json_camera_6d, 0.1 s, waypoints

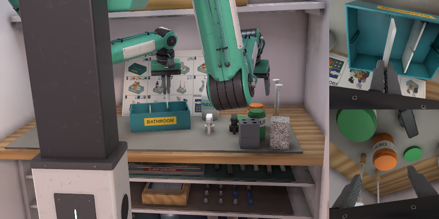R 319 -67 1362, 25 76 60, -88 -8 46, 80. L 7 -74 1484, 3 88 47, -100 5 -2, 3. Base. Camera 1287, -5 -96 -28
{"right": {"position": [0.319, -0.067, 1.362], "rotation": [-0.394, 0.650, -0.650, -0.884, -0.076, 0.461], "gripper": 0.080}, "left": {"position": [0.007, -0.074, 1.484], "rotation": [0.040, 0.472, -0.881, -0.999, 0.047, -0.020], "gripper": 0.003}, "base": [0.000, 0.000, 0.000]}

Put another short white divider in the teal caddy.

{"right": {"position": [0.318, -0.067, 1.362], "rotation": [-0.388, 0.654, -0.650, -0.888, -0.076, 0.454], "gripper": 0.080}, "left": {"position": [0.013, -0.072, 1.486], "rotation": [0.038, 0.472, -0.881, -0.999, 0.051, -0.016], "gripper": 0.000}, "base": [0.000, 0.000, 0.000]}
